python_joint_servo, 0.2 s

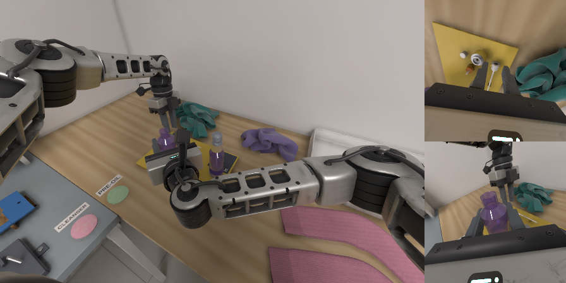R joints 74 -4 -104 105 -13 -72 -84, 401 219 1003, 76 64 -14, 64 -77 -1, 43. L joints 98 30 -123 47 -56 82 -93, 561 297 917, -15 -11 -98, 97 -22 -12, 29. Torso joints 411. Base. Head 15 42. Camera 121 21 1290, 72 19 -67, 25 -97 0
right.servo_j([1.291, -0.066, -1.816, 1.835, -0.231, -1.248, -1.467])
right.gripper.move(0.043)
left.servo_j([1.713, 0.527, -2.147, 0.825, -0.985, 1.425, -1.620])
left.gripper.move(0.029)
torso.move(0.411)
base.move(0.000, 0.000, 0.000)
head.move(0.256, 0.734)

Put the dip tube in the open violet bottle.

right.gripper.move(0.033)
left.servo_j([1.670, 0.519, -2.144, 0.816, -0.993, 1.388, -1.623])
left.gripper.move(0.030)
head.move(0.255, 0.731)
